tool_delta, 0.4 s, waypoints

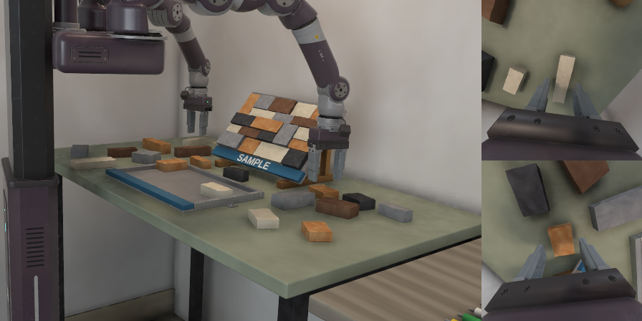R 235 356 1480, -1 100 -1, -90 -1 -44, 65. L -137 359 2075, 0 100 -1, -79 0 61, 45. Base. Camera 413, 1 22 98, 100 -5 0

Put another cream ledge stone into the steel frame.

R500499504501500500500 L501500500 B500500500
